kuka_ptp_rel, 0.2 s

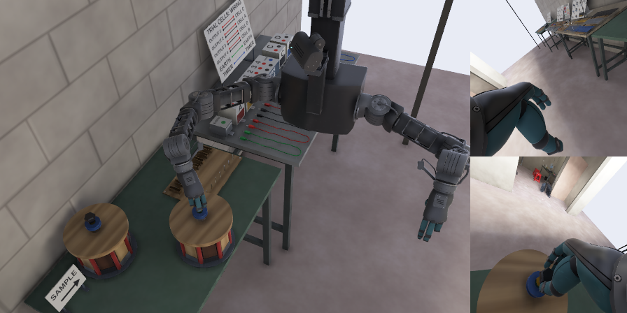R joints 102 37 -85 56 107 -75 -27, 691 -254 255, -5 -3 -100, 68 73 -6, 29, tips 15 27 126, 23 71 125, 3 71 124, -10 40 66. L joints 66 70 -31 92 74 -92 9, 546 488 282, -3 2 -100, -100 4 3, 71, tips 15 -4 124, 24 -90 125, 6 -89 125, -10 -41 66. Torso joints 228. Base. Camera 1488 306 1434, -63 -32 -71, -39 92 -6

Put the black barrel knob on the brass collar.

R: PTP_REL {A1 -0.61, A2 0.49, A3 0.05, A4 0.86, A5 -0.24, A6 0.58, A7 0.17}
R: GRIP(14.0)
L: PTP_REL {A1 -0.06, A2 0.05, A3 0.01, A4 0.06, A5 0.04, A6 0.03, A7 0.03}
L: GRIP(70.4)
